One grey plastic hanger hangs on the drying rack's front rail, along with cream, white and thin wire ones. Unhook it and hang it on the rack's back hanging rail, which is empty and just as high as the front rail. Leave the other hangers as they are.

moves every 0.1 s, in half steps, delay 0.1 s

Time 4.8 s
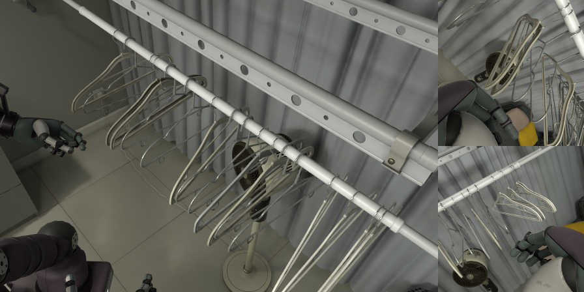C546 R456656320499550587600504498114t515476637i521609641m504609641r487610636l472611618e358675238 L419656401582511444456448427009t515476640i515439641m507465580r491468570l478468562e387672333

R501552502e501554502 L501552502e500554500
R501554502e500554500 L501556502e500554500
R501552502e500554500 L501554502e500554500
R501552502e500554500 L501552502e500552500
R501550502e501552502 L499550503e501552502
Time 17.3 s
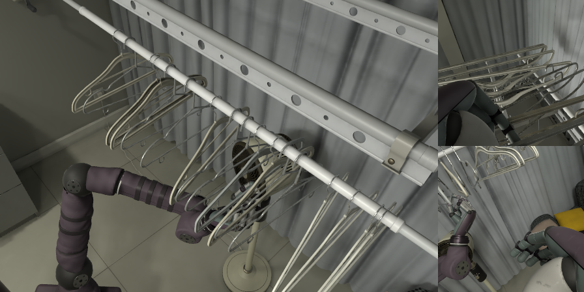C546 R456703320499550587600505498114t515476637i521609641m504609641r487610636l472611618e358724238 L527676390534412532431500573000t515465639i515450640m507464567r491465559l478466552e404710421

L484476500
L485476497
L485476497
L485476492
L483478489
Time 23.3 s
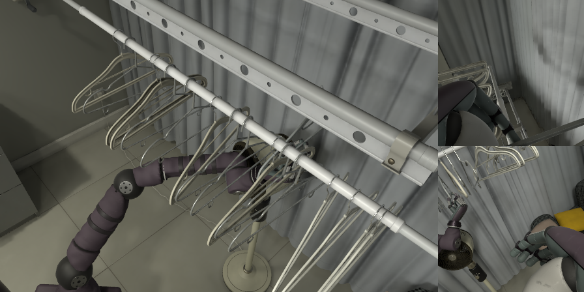C546 R456703320499550587600505498114t515476637i521609641m504609641r487610636l472611618e358724238 L564676428537411527432494573000t514465639i515450640m507462566r491464557l477464552e434730434

hold
hold
Lt501491497i502509496
Lt499500500i500501500
Lt500502500i500498500
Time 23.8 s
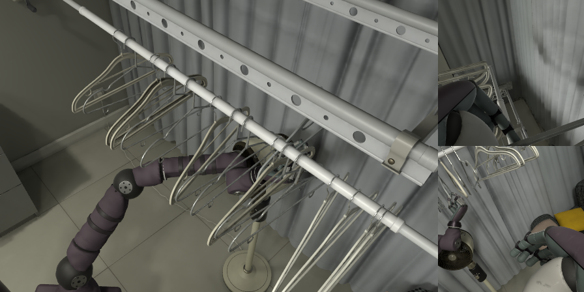C546 R456703320499550587600505498114t515476637i521609641m504609641r487610636l472611618e358724238 L564676428537411527432494573000t515465639i515450641m507462566r491464557l477464552e434730434

Lt500504500i500496500
Lt500510500i500490500m500500502r500502503l500501503
Lt501512500i500488500m500502508r500503507l500502505
Lt501509500i500492500m499501507r500503509l500502505
Li500498500m499500507r500501507l500501505
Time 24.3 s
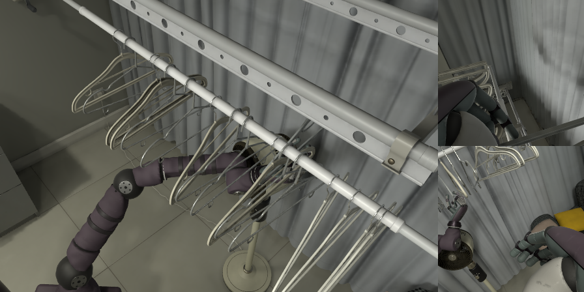C546 R456703320499550587600505498114t515476637i521609641m504609641r487610636l472611618e358724238 L564676428537411527432494573011t515477639i515438641m507464571r491466562l477466556e434730434

Lm500501506r500501505l501502505
Lm500502506r500501503l501502504
L497506499m500500502r500501502l500501503
L497518499t500499500m500500502
L496538497r500500501l500500501
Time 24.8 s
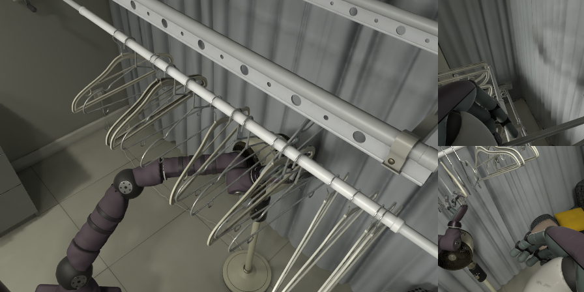C546 R456703320499550587600505498114t515476637i521609641m504609641r487610636l472611618e358724238 L564677428537411527432494573013t515479639i515438641m507465578r491468569l478468562e434730434

L494560497
L483578486
L469588471
L450584454
L435572442
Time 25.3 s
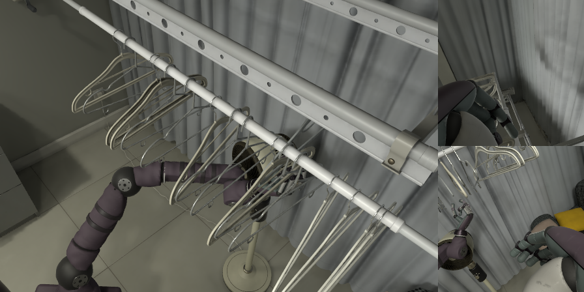C546 R456703320499550587600505498114t515476637i521609641m504609641r487610636l472611618e358724238 L561691425537411527432494573012t515478639i515438641m507465580r491468570l478468563e432731437

L430554438
L436536444
L452522458
hold
L487502489
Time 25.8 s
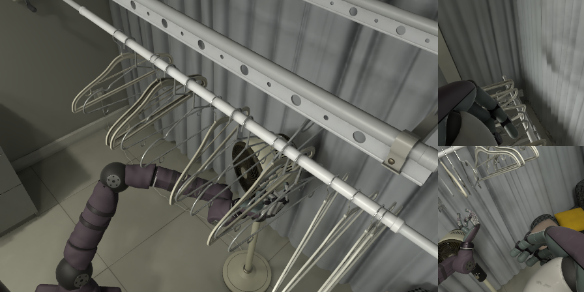C546 R456703320499550587600505498114t515476637i521609641m504609641r487610636l472611618e358724238 L549701414537411527432494573012t515478639i515438641m507465580r491468570l478468563e424726437

hold
hold
hold
hold
hold
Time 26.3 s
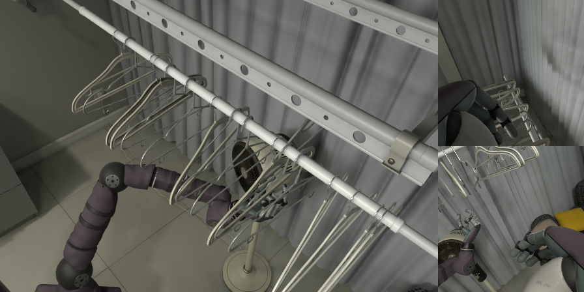C546 R456703320499550587600505498114t515476637i521609641m504609641r487610636l472611618e358724238 L549701414537411527432494573012t515478639i515438641m507465580r491468570l478468563e423725437

hold
hold
hold
hold
hold
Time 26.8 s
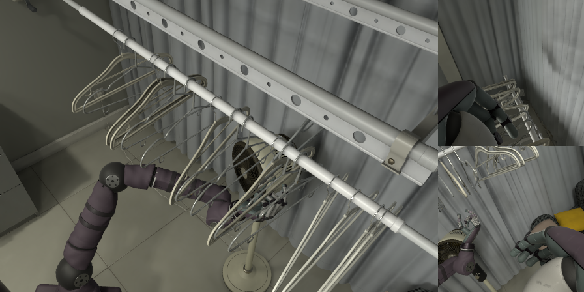C546 R456703320499550587600505498114t515476637i521609641m504609641r487610636l472611618e358724238 L549701414537411527432494573012t515478639i515438641m507465580r491468570l478468563e423725437

done
